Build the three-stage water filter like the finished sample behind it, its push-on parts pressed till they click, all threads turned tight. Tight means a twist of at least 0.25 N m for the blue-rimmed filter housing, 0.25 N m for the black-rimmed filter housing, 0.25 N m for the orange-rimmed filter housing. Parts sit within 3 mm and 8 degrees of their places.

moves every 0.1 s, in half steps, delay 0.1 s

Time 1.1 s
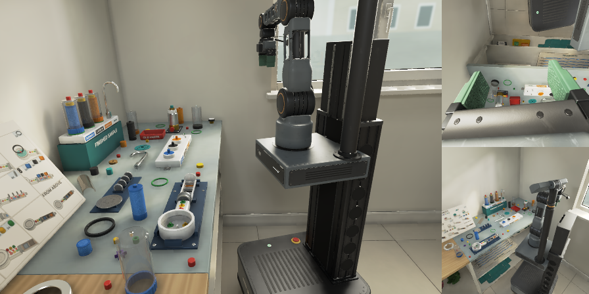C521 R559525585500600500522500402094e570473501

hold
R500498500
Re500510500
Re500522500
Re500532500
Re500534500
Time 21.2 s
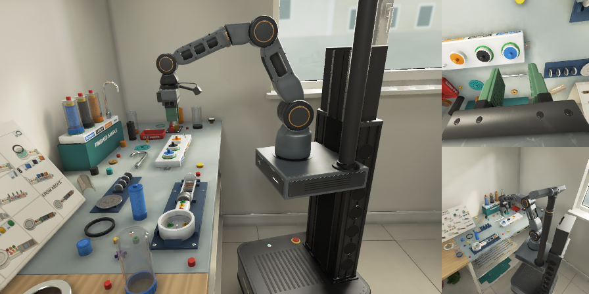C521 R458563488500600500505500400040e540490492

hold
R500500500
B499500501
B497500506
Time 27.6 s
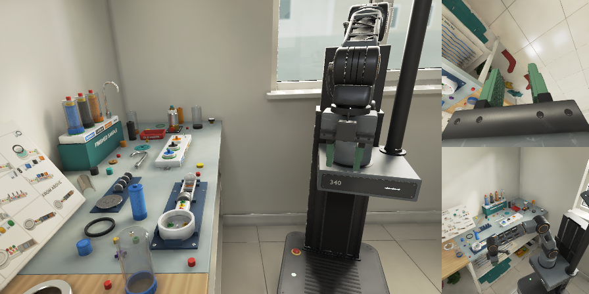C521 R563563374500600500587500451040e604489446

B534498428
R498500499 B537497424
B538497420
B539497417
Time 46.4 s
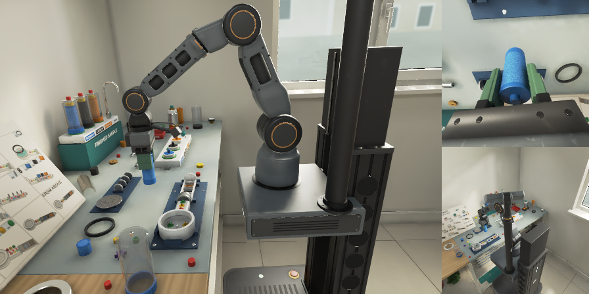C521 R446583432500600499509499400037e517488438

R505472605500530500500
R504474606503530499500
R503474605503530499500
R504472604501530498500
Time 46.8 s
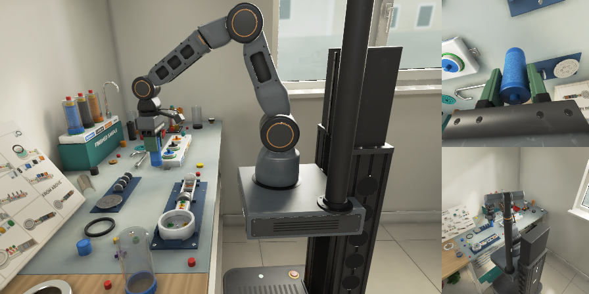C521 R447577454500600499488499401037e521487444

R505472605500530500500
R504476606502530501500
R504482604503528499500
R503500596501526498500
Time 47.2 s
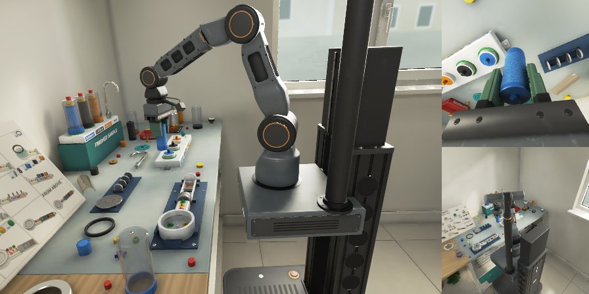C521 R448572475500600499467499406037e522487449

R503518586500522500500
R502528565500516500500
R501526543502510501500
R501518522
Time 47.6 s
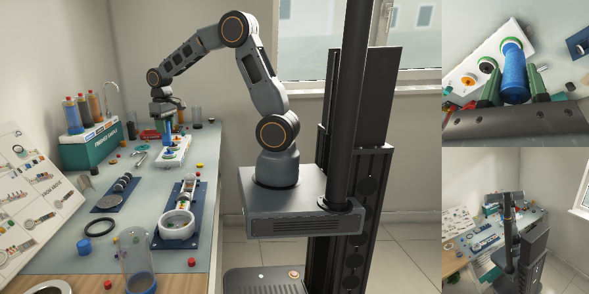C521 R449575491500600499454499411037e518490456

hold
hold
hold
R498502499
R498506499
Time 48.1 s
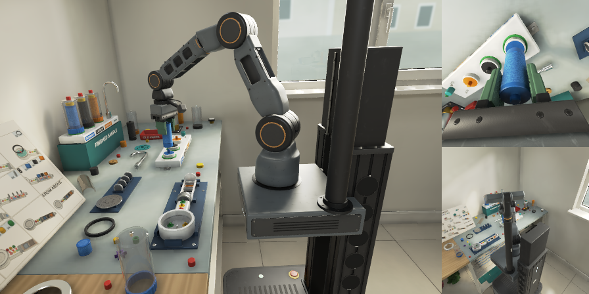C521 R449577493499600500453500412037e516490457

R500510500
R500514500
R500516500
R500516500
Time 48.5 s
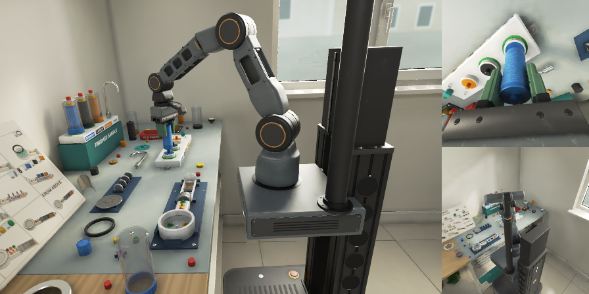C521 R449579493499600500453500412037e516491457

R500516500
R500516500
R500516500
R500514500
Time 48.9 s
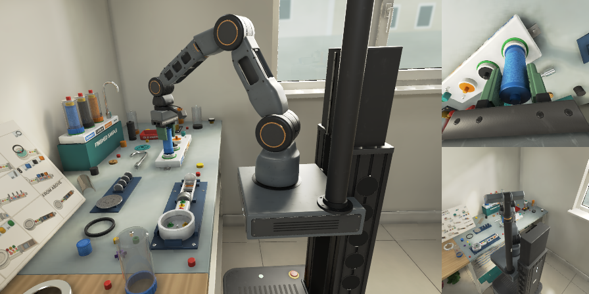C521 R449583493499600500453499412037e514492458

R500508500
R500504500
hold
hold
R500500500
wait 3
R500500500500500500514
hold
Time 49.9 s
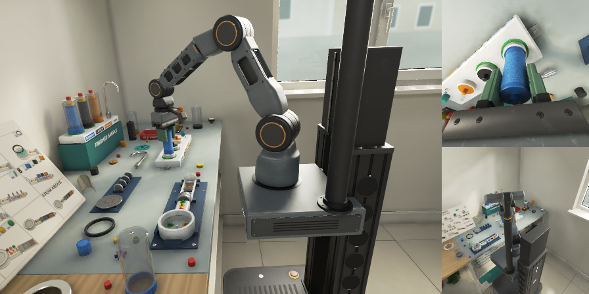C521 R449584493499600500453500412037e514492458

hold
hold
hold
hold
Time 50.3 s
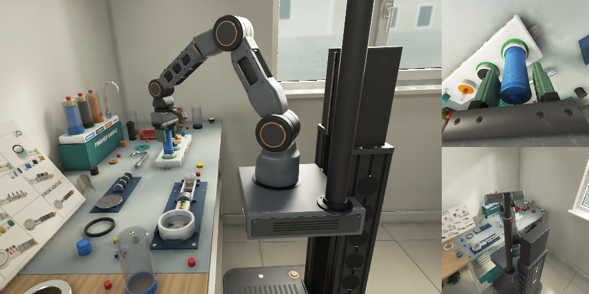C521 R449584493499600500453500412051e514492458

R500490500
R500464500
R489438495500502500488
R462420481501508503500
R435430469499520509500
